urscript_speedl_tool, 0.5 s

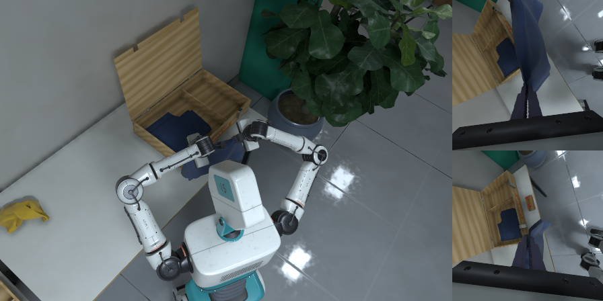R 220 1304 968, -19 88 43, 39 47 -79, 7. L 19 1303 870, -19 88 43, 40 47 -79, 5. Base. Camera 2528, 11 82 57, 99 -13 0

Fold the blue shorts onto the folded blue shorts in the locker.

speedl(in_tool([0.000, 0.000, 0.000, 0.00, 0.00, 0.00]), a=5) # right
rq_move(243) # right
speedl(in_tool([0.000, 0.000, 0.000, 0.00, 0.00, 0.00]), a=5) # left
rq_move(255) # left
set_base([0.000, 0.000, -0.613])
